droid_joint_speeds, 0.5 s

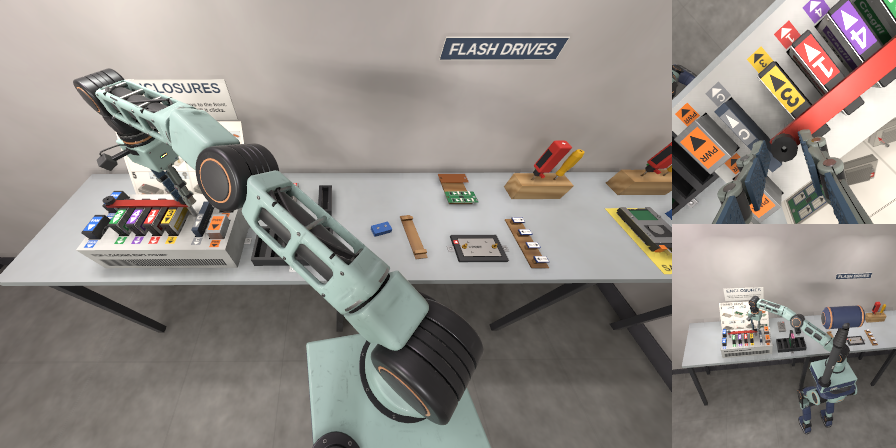R joints -38 68 29 24 -27 91 83, 530 481 194, 0 0 -100, 56 83 0, 36. Torso joints 357. Base. Head -9 53. Camera -6 124 686, 60 -9 -79, -15 -99 0

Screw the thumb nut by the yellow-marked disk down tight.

[0.02, 0.04, 0.15, -0.06, -0.13, 0.04, -2.24, 0.74, 0.000, 0.000, 0.000, 0.000, 0.00, 0.00]
